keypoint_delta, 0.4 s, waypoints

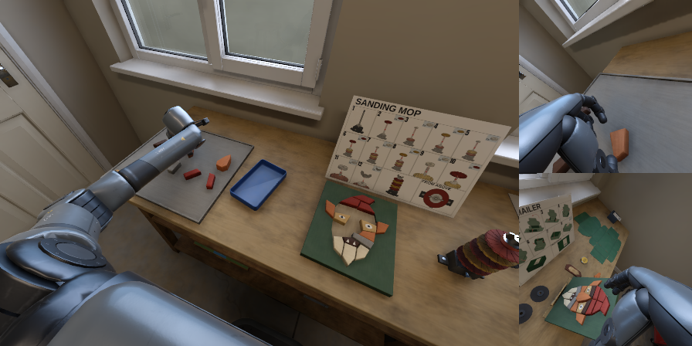R 707 161 108, -24 97 -4, 85 19 -49, 96, tips 17 -13 122, 29 106 123, 6 107 125, -18 107 121. L -303 555 631, 0 100 0, 63 0 -78, 32, tips 17 -13 110, 27 -80 111, 6 -44 75, -13 -40 67. Base. Head 22 48. Camera 1378, 0 74 67, 100 0 0

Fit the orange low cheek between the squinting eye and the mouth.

R500500500t500500500 L502511500496501505502500498t500497498i500503498m500500500r500499499 B500500500 E500500
